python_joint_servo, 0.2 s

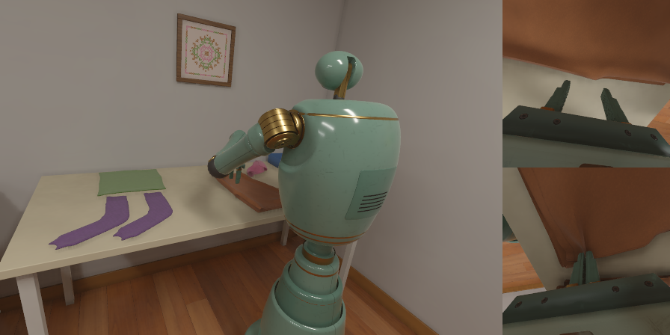R joints 34 32 -54 114 87 -127 13, 362 -149 30, 0 0 -100, 100 4 0, 2. L joints 52 19 -48 86 94 -133 6, 506 135 90, 1 0 -100, -100 -4 -1, 58. Torso joints 359. Base. Camera -575 712 564, 81 -50 -31, -49 -86 11
right.servo_j([0.586, 0.561, -0.949, 1.992, 1.514, -2.213, 0.221])
right.gripper.move(0.002)
left.servo_j([0.909, 0.325, -0.845, 1.497, 1.633, -2.313, 0.099])
left.gripper.move(0.058)
torso.move(0.359)
base.move(0.000, 0.000, 0.000)

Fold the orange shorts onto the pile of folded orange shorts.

right.servo_j([0.582, 0.570, -0.946, 1.996, 1.514, -2.210, 0.215])
right.gripper.move(0.000)
